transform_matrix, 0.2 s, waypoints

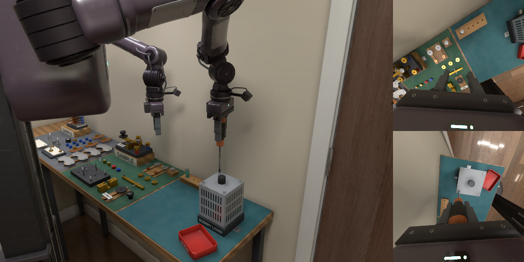R 475 85 296, 0 0 -100, -73 -68 0, 29. L 313 341 248, 0 0 -100, -9 -100 0, 44. Base. Camera 116 -721 647, 30 88 -36, 94 -33 -1
right matrix: 0.681 -0.732 0.001 0.475 -0.732 -0.681 -0.001 0.085 0.001 0.000 -1.000 0.296; gripper: 0.029
left matrix: 0.996 -0.089 -0.001 0.313 -0.089 -0.996 -0.002 0.341 -0.001 0.002 -1.000 0.248; gripper: 0.044
base: 0.000 0.000 0.000

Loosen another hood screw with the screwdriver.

right matrix: 0.930 -0.367 0.004 0.474 -0.367 -0.930 0.000 0.085 0.004 -0.001 -1.000 0.295; gripper: 0.000
left matrix: 0.996 -0.089 -0.001 0.314 -0.089 -0.996 -0.002 0.341 -0.001 0.002 -1.000 0.248
